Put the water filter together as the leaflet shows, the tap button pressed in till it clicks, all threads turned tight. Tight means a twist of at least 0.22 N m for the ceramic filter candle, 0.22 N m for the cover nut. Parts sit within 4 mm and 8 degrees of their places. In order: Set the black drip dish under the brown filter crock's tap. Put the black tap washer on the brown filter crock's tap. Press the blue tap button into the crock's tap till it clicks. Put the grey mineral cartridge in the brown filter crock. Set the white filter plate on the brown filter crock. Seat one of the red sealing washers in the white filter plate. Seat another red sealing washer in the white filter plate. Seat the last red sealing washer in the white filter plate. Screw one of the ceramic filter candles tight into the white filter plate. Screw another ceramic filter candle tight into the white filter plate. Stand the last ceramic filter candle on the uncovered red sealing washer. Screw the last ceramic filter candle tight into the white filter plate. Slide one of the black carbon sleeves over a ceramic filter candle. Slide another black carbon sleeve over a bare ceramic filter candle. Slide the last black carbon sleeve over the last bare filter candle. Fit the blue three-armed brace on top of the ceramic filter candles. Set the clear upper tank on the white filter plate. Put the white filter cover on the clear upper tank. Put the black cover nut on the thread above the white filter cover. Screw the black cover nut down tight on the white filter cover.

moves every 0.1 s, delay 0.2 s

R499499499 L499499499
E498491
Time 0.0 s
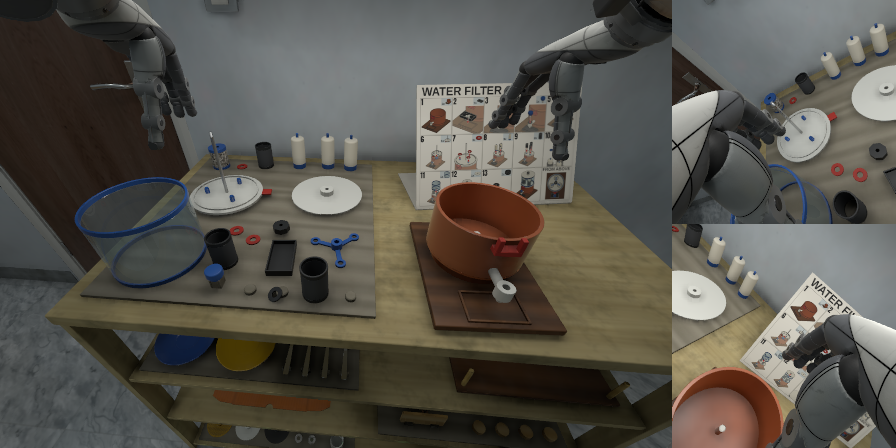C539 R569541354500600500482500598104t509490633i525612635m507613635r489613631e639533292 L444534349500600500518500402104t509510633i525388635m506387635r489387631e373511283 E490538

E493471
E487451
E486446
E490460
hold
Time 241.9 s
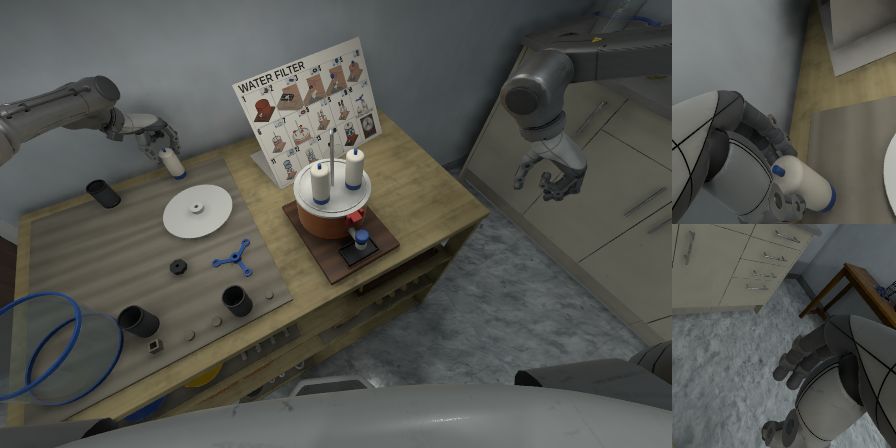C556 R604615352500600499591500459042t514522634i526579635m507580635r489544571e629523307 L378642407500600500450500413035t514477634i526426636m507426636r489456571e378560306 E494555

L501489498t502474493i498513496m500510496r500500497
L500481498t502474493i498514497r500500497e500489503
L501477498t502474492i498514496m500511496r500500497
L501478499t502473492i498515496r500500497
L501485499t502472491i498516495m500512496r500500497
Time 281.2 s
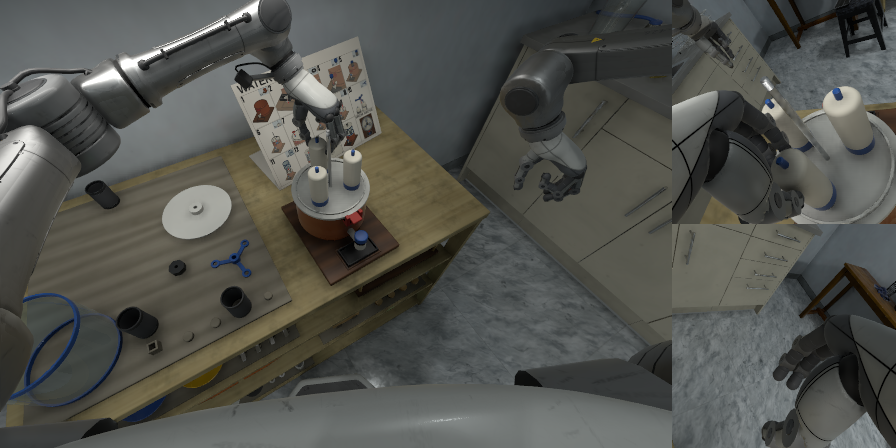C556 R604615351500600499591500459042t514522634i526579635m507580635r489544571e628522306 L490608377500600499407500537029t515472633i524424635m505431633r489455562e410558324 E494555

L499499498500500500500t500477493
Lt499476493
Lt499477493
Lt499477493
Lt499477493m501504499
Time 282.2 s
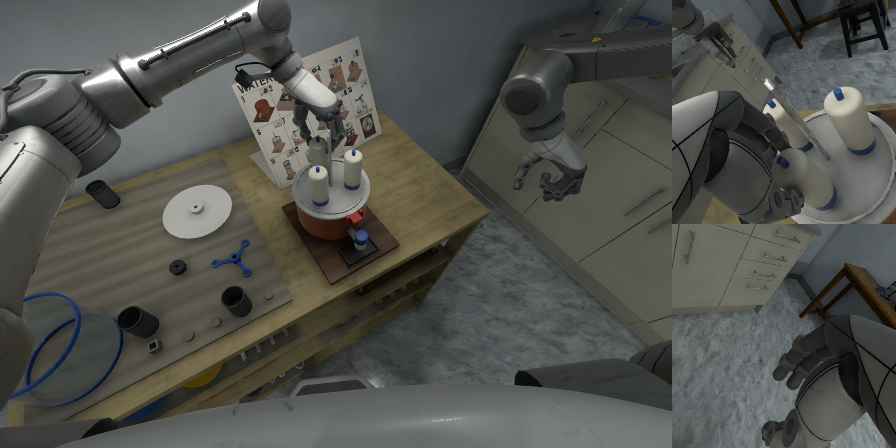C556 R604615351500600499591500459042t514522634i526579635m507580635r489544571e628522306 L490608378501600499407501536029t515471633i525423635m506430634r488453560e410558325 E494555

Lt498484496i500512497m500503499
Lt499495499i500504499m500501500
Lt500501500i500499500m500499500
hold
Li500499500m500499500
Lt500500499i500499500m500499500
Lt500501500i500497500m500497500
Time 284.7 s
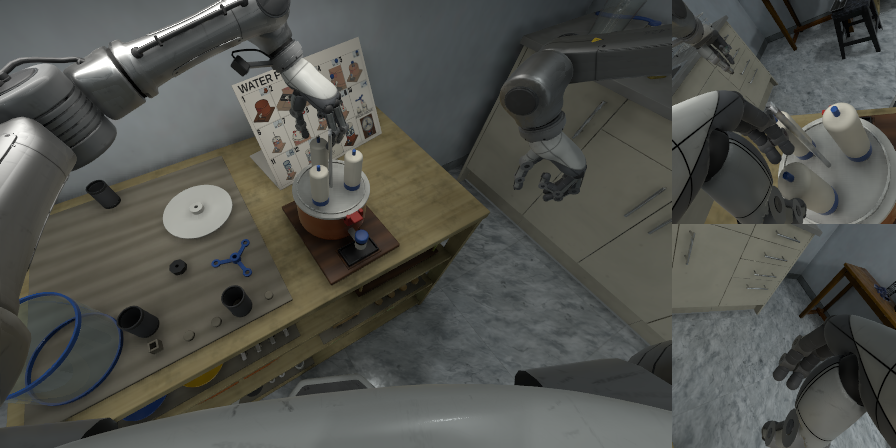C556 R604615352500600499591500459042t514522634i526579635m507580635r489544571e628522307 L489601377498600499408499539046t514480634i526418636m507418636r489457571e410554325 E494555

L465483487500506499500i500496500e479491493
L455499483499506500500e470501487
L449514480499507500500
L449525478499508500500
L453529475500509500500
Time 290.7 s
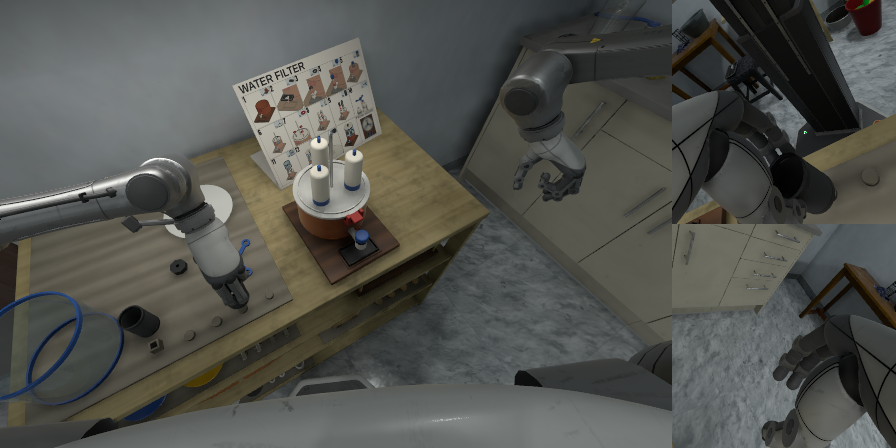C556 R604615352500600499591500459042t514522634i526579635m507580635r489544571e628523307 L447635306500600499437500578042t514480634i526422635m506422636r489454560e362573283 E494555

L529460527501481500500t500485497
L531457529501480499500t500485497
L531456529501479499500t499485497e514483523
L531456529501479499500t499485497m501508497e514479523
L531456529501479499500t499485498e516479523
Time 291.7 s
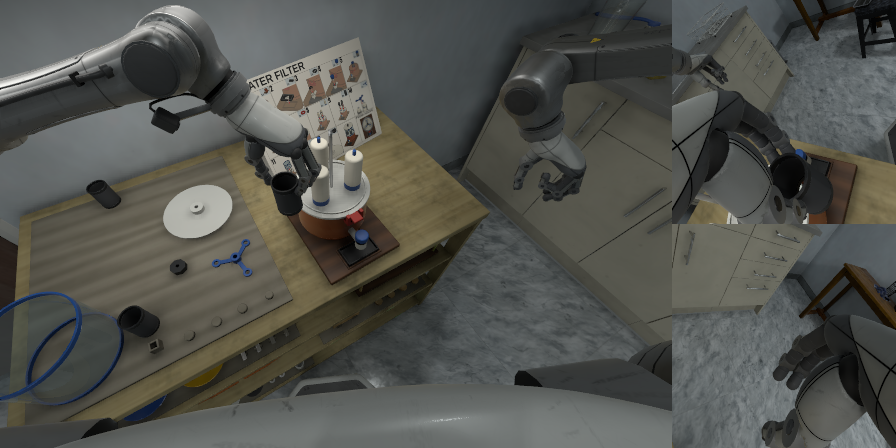C556 R604615352500600499591499459042t514522634i526579635m507580635r489544571e628522307 L479591337499600501401499515042t513481634i526423635m507423635r489454560e376555305 E494555

L533460531502477500500t499484497
L534467532502477500500t499484497
L536476534502476500500t499485497
L534491533502476500500t499485497
L529509529503479500500t499485497
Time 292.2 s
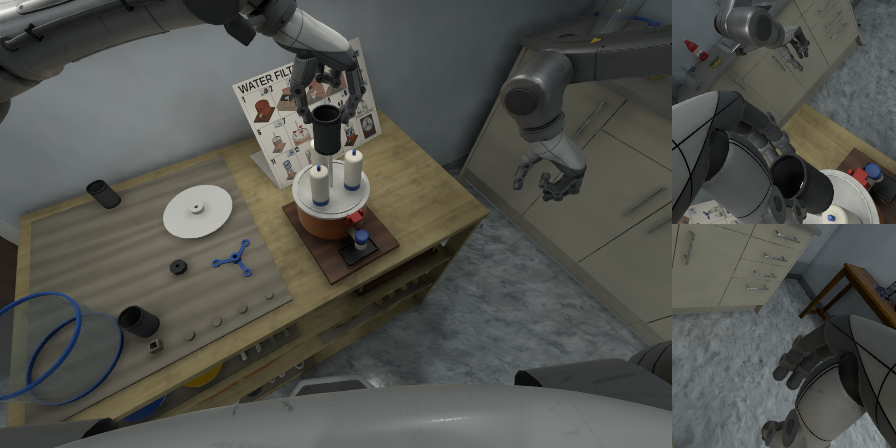C556 R604615352500600499591500459042t514522634i526579635m507580635r489544571e628522307 L498570355498600501404498473042t513480634i526423635m507422635r489454560e392541318 E494555

L521524521503485500500t499485497
L511533511502492499500t499485497
L503533504501496499500t499485497
L499526500t499485497
L498515499t499485497
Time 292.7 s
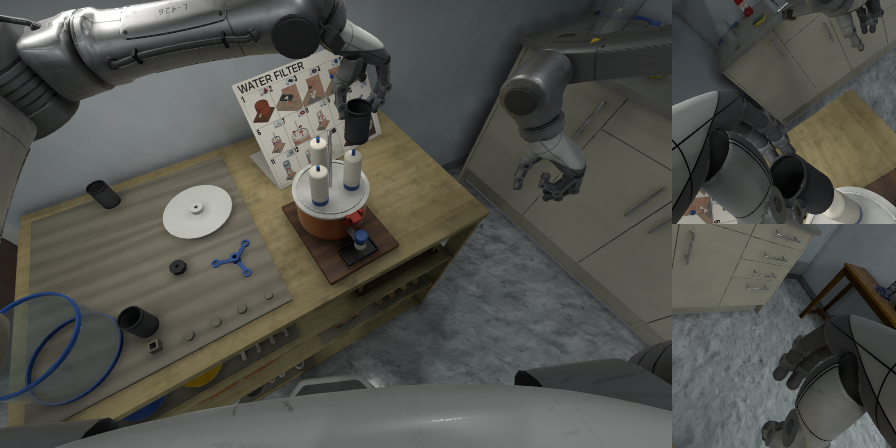C556 R604615352500600499591500459042t514522634i526579635m507580635r489544571e628522307 L510580367497600502415498447042t514480634i526423635m507422635r489454560e407543325 E494555

Lt499485497
L499501498501500500500t499485497
Lt499485498
L499499499t499485498
Lt498485498
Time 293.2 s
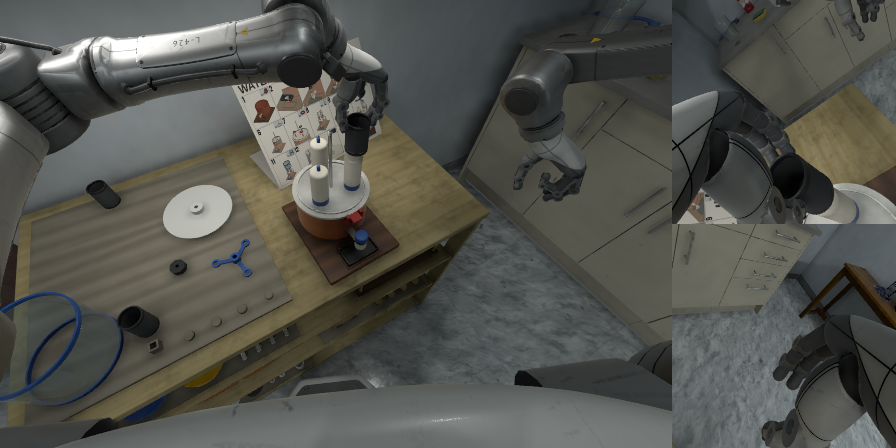C556 R604615352500600499591500459042t514522634i526579635m507580635r489544571e628522307 L510585367497600503416499446042t514480634i526423635m507422635r489454560e407548325 E494555

Lt498484497
L498499499t498484497
Lt498484497
Lt498485497
Lt498485497
Lt498485497m500509497
L499499498t498485497
L498501497499500500500t498485497
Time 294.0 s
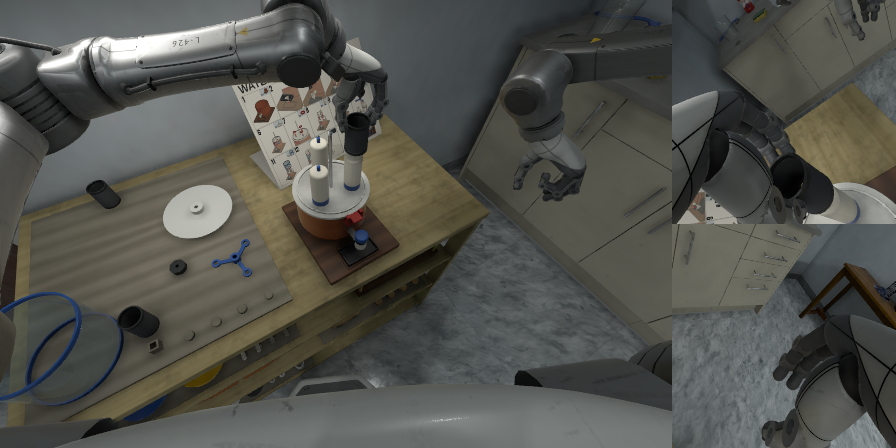C556 R604615352500600499591500459042t514522634i526579635m507580635r489544571e628522307 L510585368497600503416499446042t513480634i526423635m507423635r489454560e407548325 E494555

L497504497t498484497
L497506497498500501500t498484497
L497506497t498484497
L498505497499500500500t498484497
L499506498t498484497
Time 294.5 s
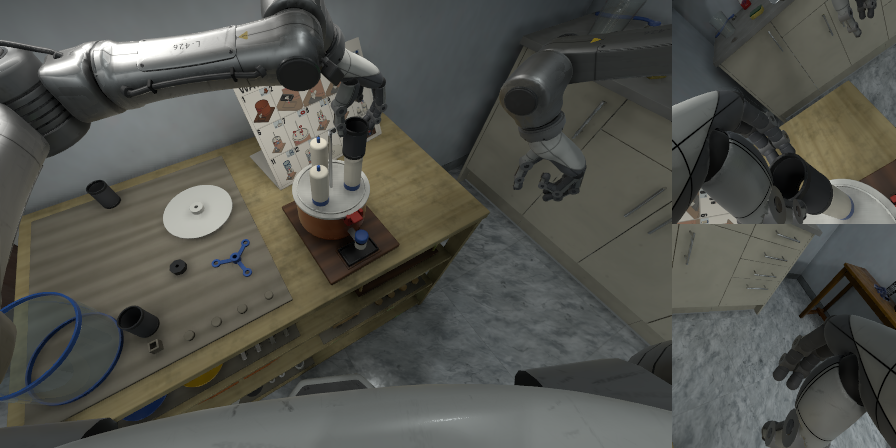C556 R604615352500600499591500459042t514522634i526579635m507580635r489544571e628522307 L509588367496600501416497446042t513481634i526423635m507423635r489454560e406549325 E494556

L499511498t498484497e501506500
L499518499t498484497e499509499
L499524499t498484497
L499527498t498484497
L499527498t498485497
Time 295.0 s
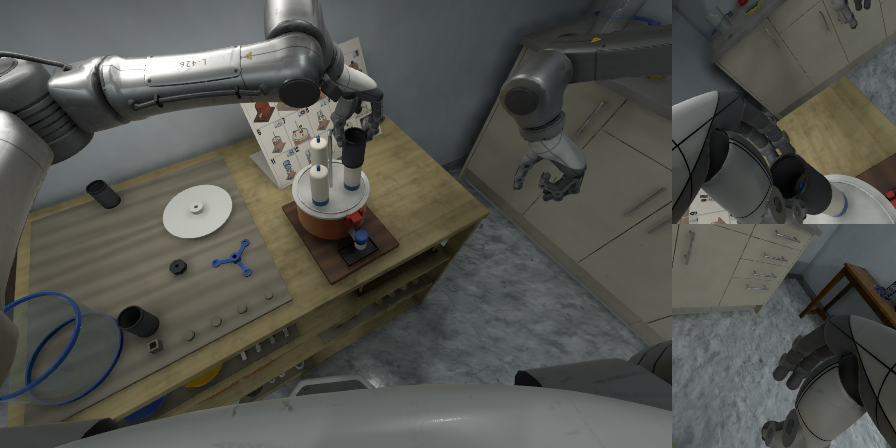C556 R604615352500600499591500459042t514522634i526579635m507580635r489544571e628522307 L509595367496600500416497446041t513481634i526423635m507423635r489454560e406552324 E494555

L499528498t498485497
L499527498t497485497
L498524498t497485497
L499516498t497485497
L499509498t497485497
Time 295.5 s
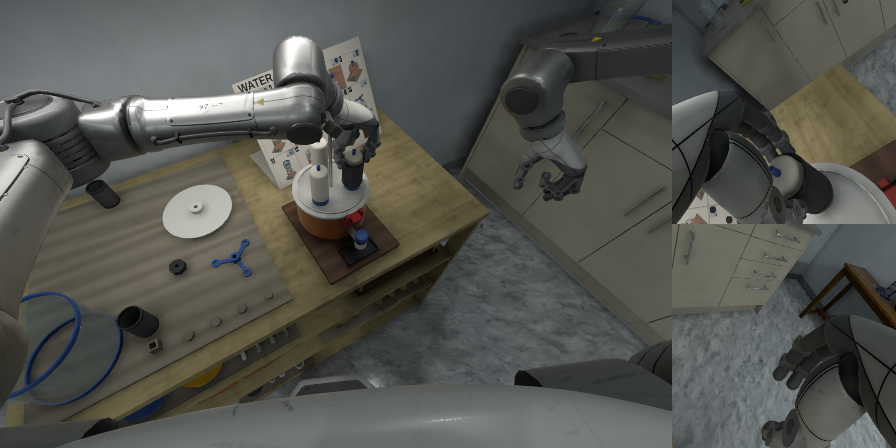C556 R604615352500600499591500459042t514522634i526579635m507580635r489544571e628522307 L509610367496600500416497446041t514480634i526423635m507423635r489454560e406562323 E494555

Lt497485497
L499501498t497485497
Lt497485497
Lt497485497
Lt498489498i500504499m500507498
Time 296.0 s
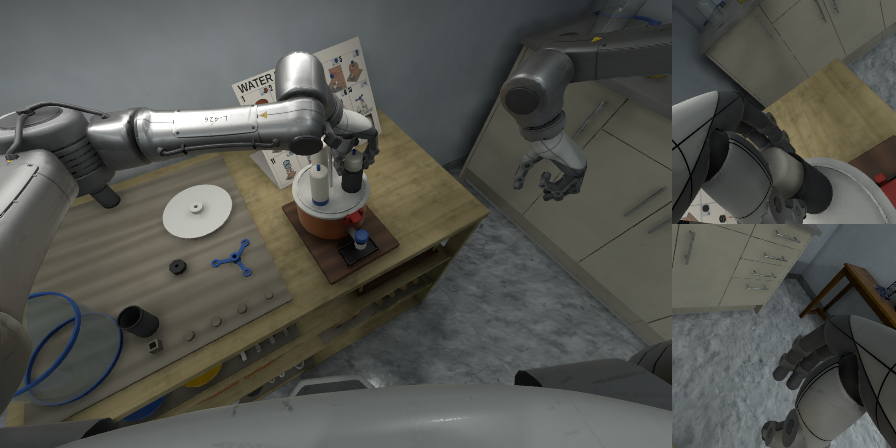C556 R604615352500600499591500459042t514522634i526579635m507580635r489544571e628522307 L509614367496600500416497446041t514480634i526423635m507423635r489454560e406565322 E494556

Lt499496500i500501500m500502500
Lt500501500i500499500m500499500
hold
L499499498t500501500i500499500m500499500
Li500499500
Lt500503500i500497500m500497500
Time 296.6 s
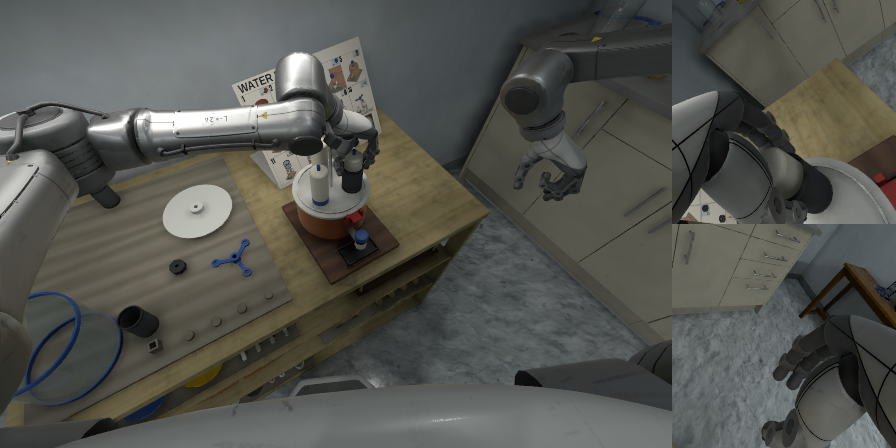C556 R604615352500600499591500459042t514522634i526579635m507580635r489544571e628522307 L509614367496600500416497446045t513482634i526421635m507421635r489454560e406566322 E494556

hold
Lt500502500
Lt500499500i500498500m500498500r500501504
L499498499t500499500i500497500m500497500r500503507
L499495499t500502500i500495500m500495500r500502508
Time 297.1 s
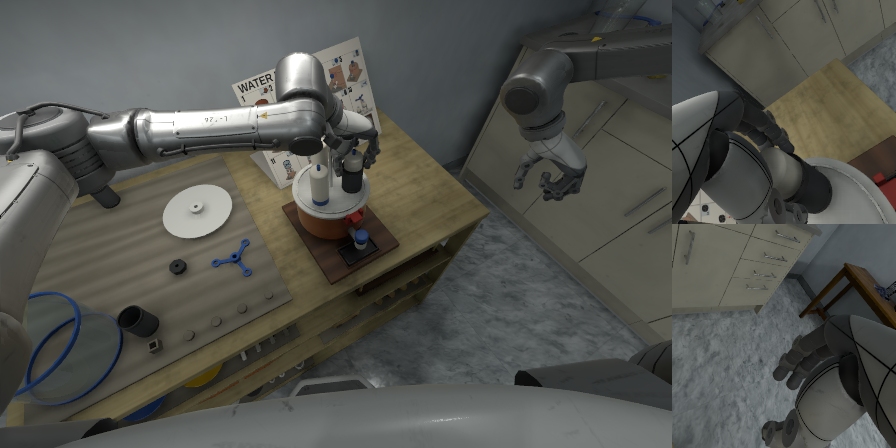C556 R604615352500600499591500459042t514522634i526579635m507580635r489544571e628522307 L509614367496600500416497446050t513485634i526418635m507418635r489454560e406566322 E494556

L499489499r500501506
L499480498i500497500r500500504
L499471498
L499463499
L498459499t500501500i500499500m500499500r500500501
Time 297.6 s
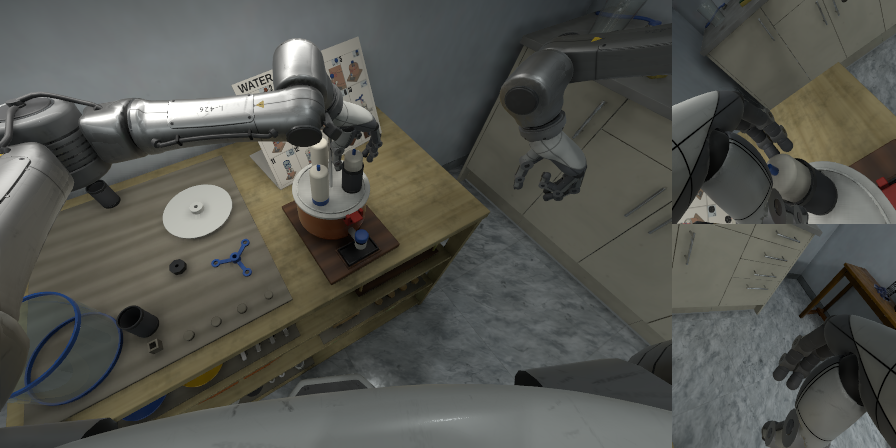C556 R604615352500600499591500459042t514522634i526579635m507580635r489544571e628522307 L509608366496600500416497446057t513486634i526413635m507412635r489456570e406563323 E494555

L495456496500501500500t500502500i500498500m500498500
L490456492500503500500e492470499
L478464485500507500500
L466475478500511499500
L455488472499514499500
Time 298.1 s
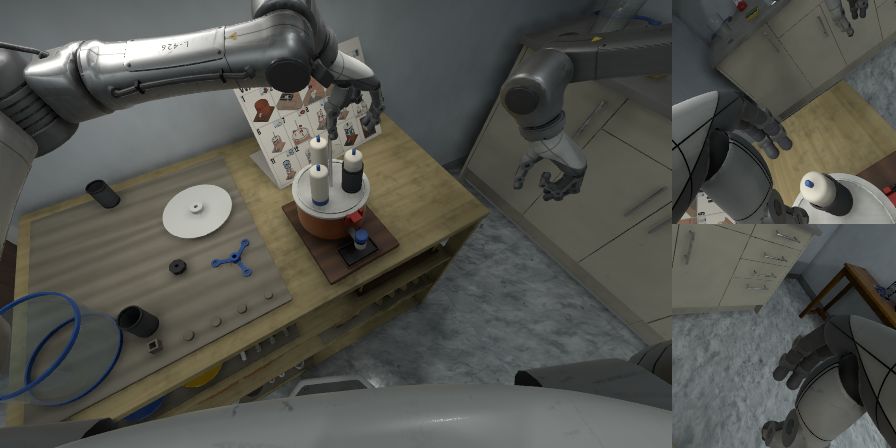C556 R604615352500600499591500459042t514522634i526579635m507580635r489544571e628522307 L506585364497600501414497449061t512488634i526411635m507411635r489456571e403548323 E494556

L449499468499516500500
L448509466499517500500
L449517467499516500500
L451524468498516500500
L452529468498516500500
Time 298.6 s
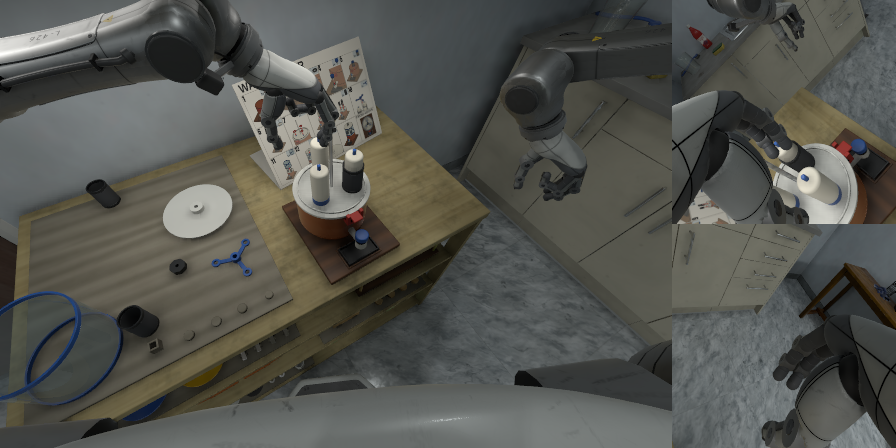C556 R604615352500600499591500459042t514522634i526579635m507580635r489544571e628522307 L482583349498600502403499475061t512488634i526411635m507411635r489456571e381546310 E494555

L452530469499515500500e466507460
L451530469499515500500
L452530468498515501500
L452531468498516501500
L452531468499516500500
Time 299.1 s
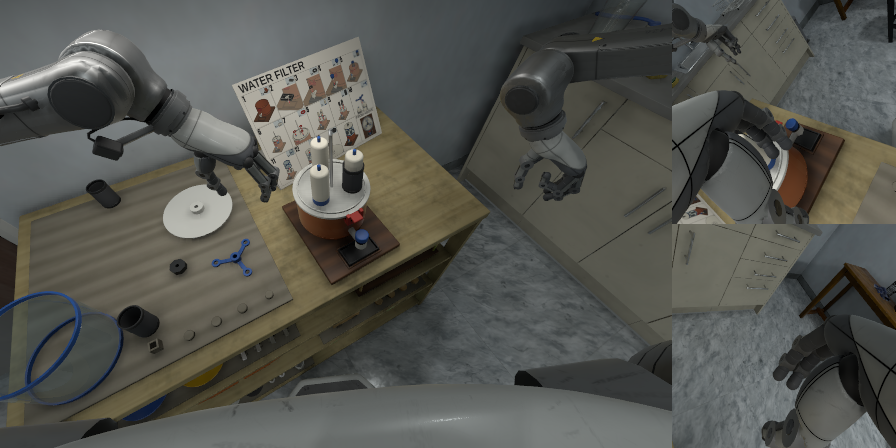C556 R604615352500600499591500459042t514522634i526579635m507580635r489544571e629522307 L456599332499600502400499503061t512488634i526411635m507411635r489456571e360550288 E494555

L452531469499515500500
L452531469498515501500
L452530469498516501500e488495469
L452530468499516501500e491492471
L452530468499515501500
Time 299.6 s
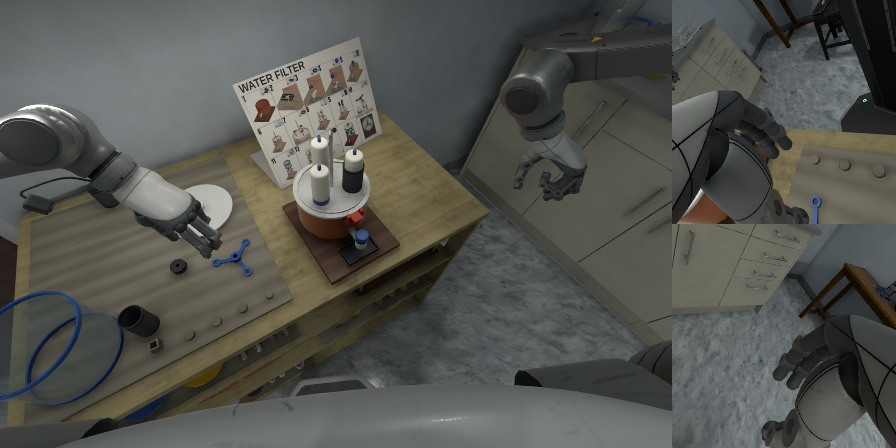C556 R604615352500600499591500459042t514522634i526579635m507580635r489544571e629522307 L430615316500600501405500532061t512488634i526411635m507411635r489456571e350550266 E494556

L452531468499515501500
L454530469499515500500
L458528472499514501500
L464525476499512501500
L475519483499508501500
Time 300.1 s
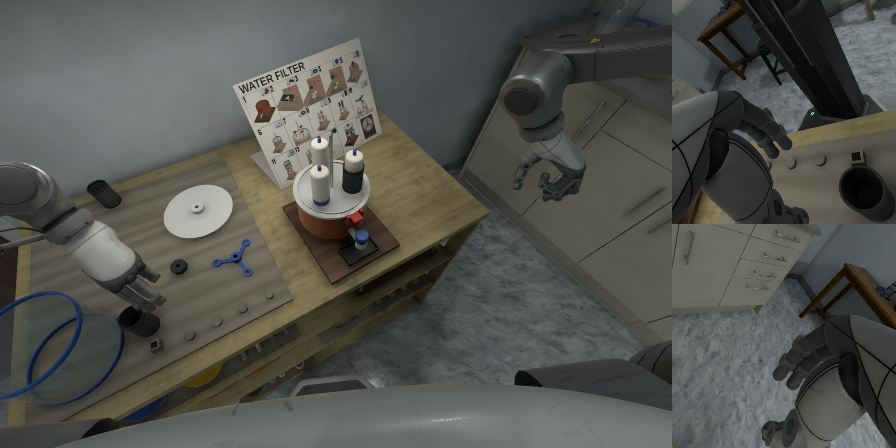C556 R604615352500600499591500459042t514522634i526579635m507580635r489544571e629523308 L405632299501600501418501558061t512488634i526411635m507411635r489456571e346546250 E494555

L486512490499504501500
L494506494500502501500
L498501497500501501500
hold
hold
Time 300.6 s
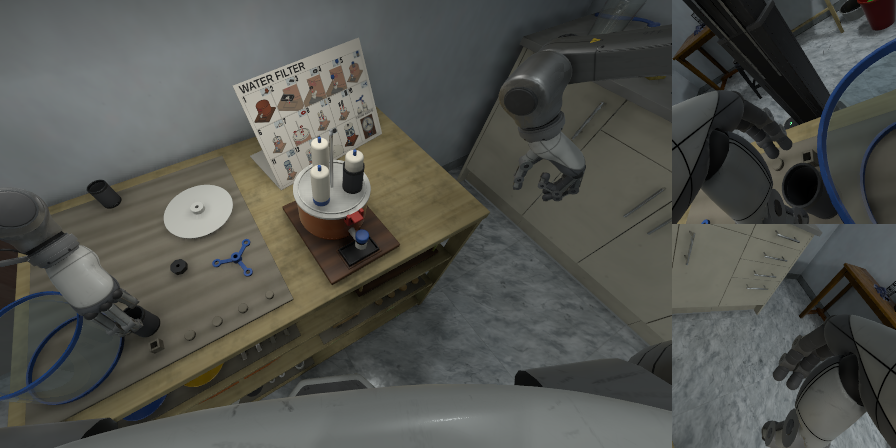C556 R604615352500600499591499459042t514522634i526579635m507580635r489544571e629523308 L396639293501600500425501566061t512488634i526411635m507411635r489456571e345547245 E494555

hold
hold
L501500499
L502500499
hold
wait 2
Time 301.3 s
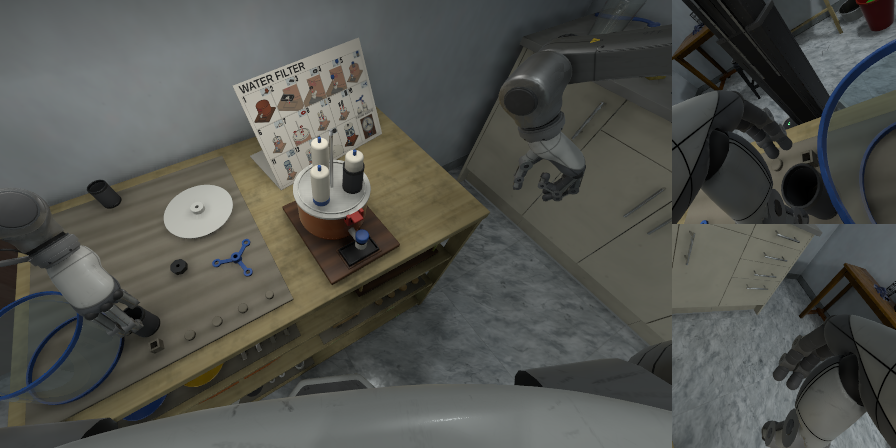C556 R604615352500600499591499459042t514522634i526579635m507580635r489544571e629523308 L396639293500600500425500566061t512488634i526411635m507411635r489456571e345547245 E494555

L500502499
L500504499
L501508499
L501511499
L500512500
L500512500t500498500i500502500m500502500
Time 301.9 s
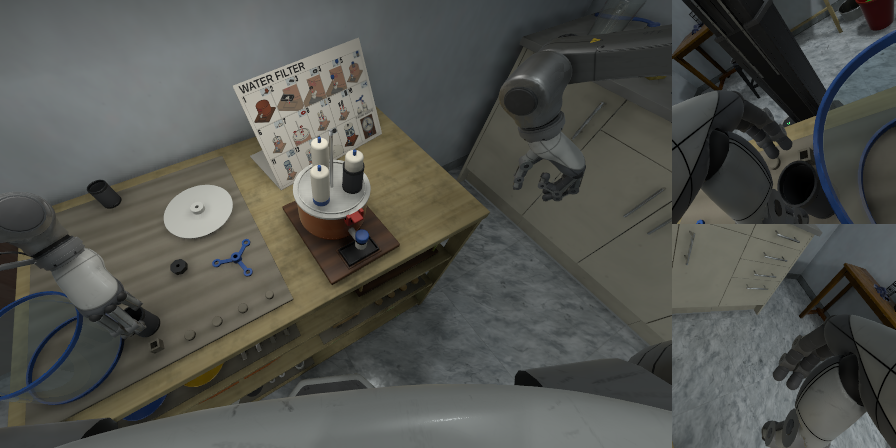C556 R604615352500600499591499459042t514522634i526579635m507580635r489544571e629523308 L396642293500600500425501566061t512488634i526411635m507411635r489456571e345549246 E494555

L501509500t501494500i500505500m500505500
L500505499i500505500
L500502499i500505500m500505500
Lt501496500i500505500m500505500
Li500505500m500505500
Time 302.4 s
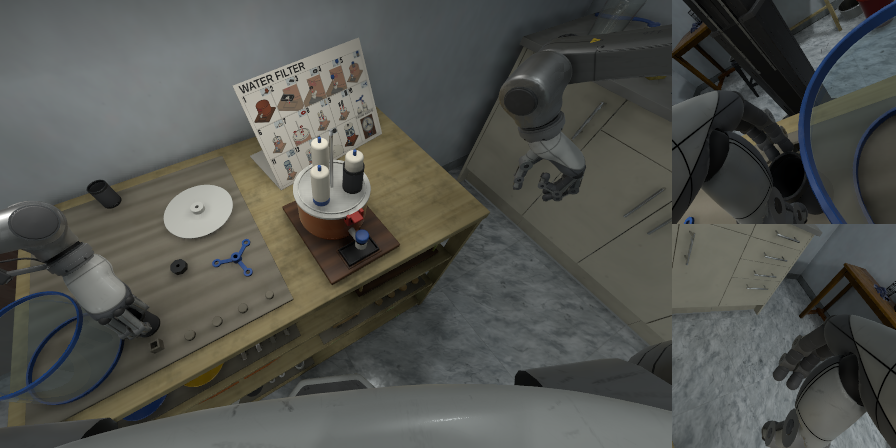C556 R604615352500600499591499459042t514522634i526579635m507580635r489544571e629523308 L396647293500600500425501566051t513483634i526415635m507415635r489456571e345553247 E494555

Lt501496500i500505500m500505500
Lt500501500i500505500m500505500
Lt500497500i500501500m500501500
Lt501491499i499502499m500502499r500500498
L500499499t501484497i499504499m500504498r500500497
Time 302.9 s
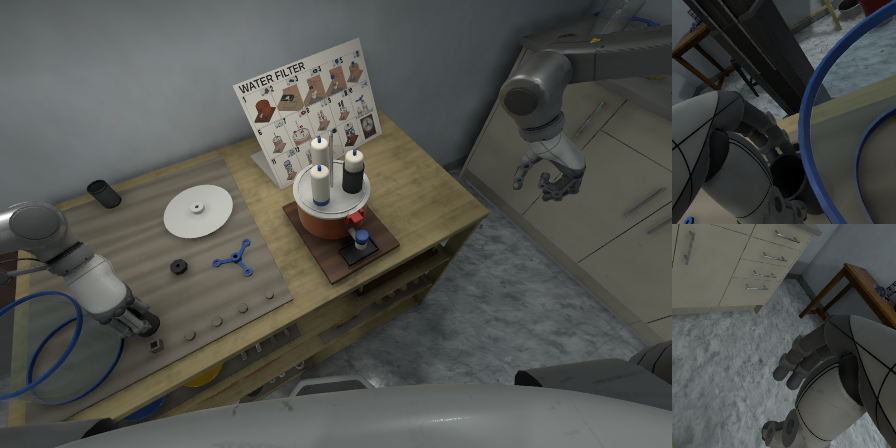C556 R604615352500600499591499459042t514522634i526579635m507580635r489544571e629523308 L396647293500600500425500566045t513482634i526422636m507421636r489456571e345553247 E494555

L500495499t501485497i499506499m500506498r500500497
L500490499t501486498i499508499m500508498r500500497
L501483499t501487498i499509499r500500497
L501477499t501487498r500500497
L500480499t501486498r500500497
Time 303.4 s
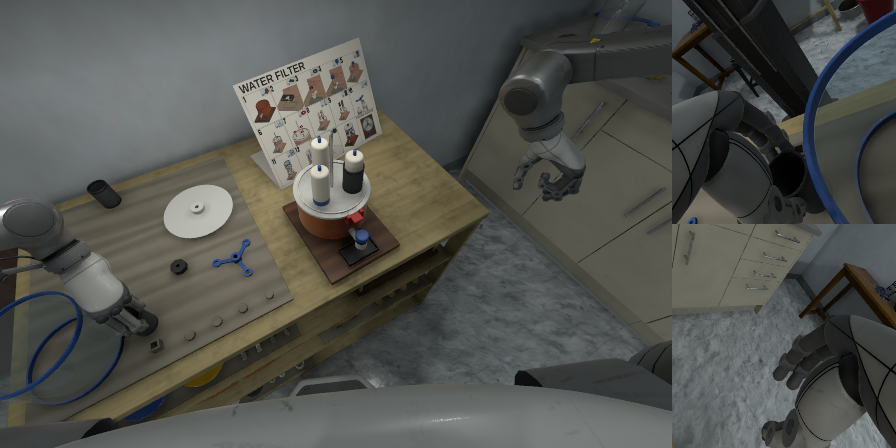C556 R604615352500600499591499459042t514522634i526579635m507580635r489544571e629523308 L396645293500600500425500566042t514479634i526421635m507421635r489456567e345551247 E494555

L500487499t501485498i499507499r500499497
Lt501485498m500506499r500499497
Lt501485497r500499497
L500499499t501485497r500499498
Lt501485497m500507498
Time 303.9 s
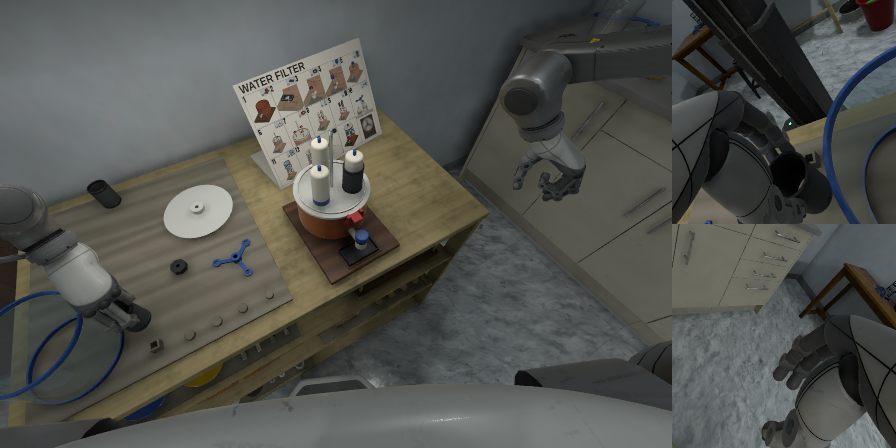C556 R604615352500600499591499459042t514522634i526579635m507580635r489544571e628523308 L396638293500600500425500566042t514479634i526421636m507421635r489455563e345546245 E494556

Lt500486497r500498499
Lt500486497
L503498501500499500500t500486497
L507495505500497500500t500486497
L514490511500494500500t500486497
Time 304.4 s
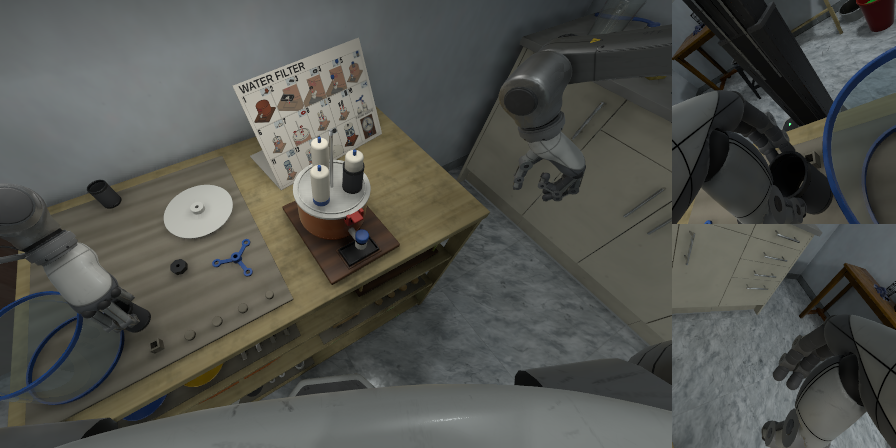C556 R604615352500600499591499459042t514522634i526579635m507580635r489544571e629523308 L396637293500600500425500566042t514479634i526421636m507421635r489453560e345546245 E494555

L522485519500490500500t500486497e503501515
L530480526500487500500t500486498e503503520
L537475532501484500500t500486498
L540473534501483500500t500486498
L541472534500483500500t500486497
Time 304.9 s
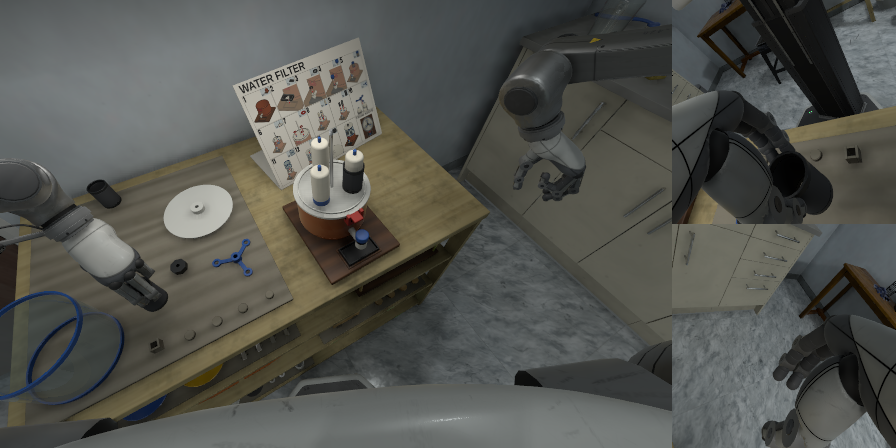C556 R604615352500600499591499459042t514522634i526579635m507580635r489544571e629522308 L407630304500600499414500552042t514479634i526421636m507421635r489453560e346547251 E494556

L541473534500483499500t500485497
L540473535501482499500t500485497
L540473535501482500500t500486497
L541472535501482500500t500486497
L540472535501482499500t500486497e516501535
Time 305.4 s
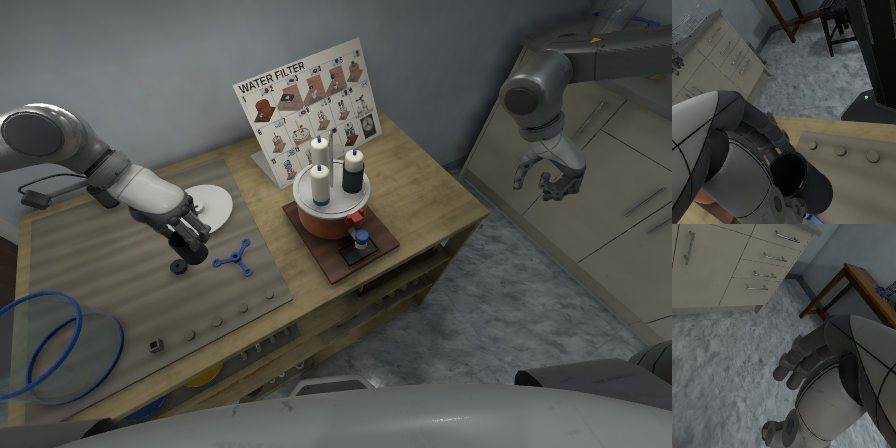C556 R604615352500600499591499459042t514522634i526579635m507580635r489544571e629522307 L429615323499600499402499521042t514479634i526421636m507421635r489453560e350551265 E494555

L540473535501482499500t500486498e518498536
L541473534501483499500t500486498
L541472534501483500500t500486498
L540472535501482500500t500486497
L540473535501482499500t500486497
